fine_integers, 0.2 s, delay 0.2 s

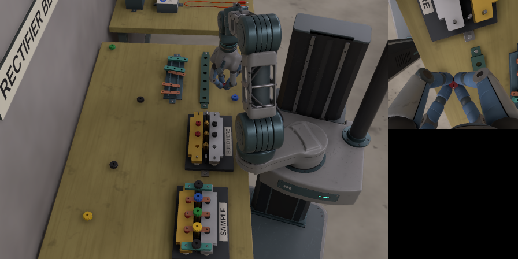R -167 -304 96, 0 -1 -100, -71 -70 1, 13, tips 0 -15 157, 16 0 157, 0 17 157, -16 0 157. Base. Camera 959 -83 1122, -64 -19 -75, -30 96 1
-16707,-30418,9556,28903,-12153,-10,1252,0,-1478,15695,1575,0,15691,0,1673,15714,-1584,0,15701,0,0,0

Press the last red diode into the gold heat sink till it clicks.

-6996,-31133,9735,29543,-10749,-66,0,0,-718,15378,365,0,15123,0,398,15095,-259,0,15053,2,0,-2
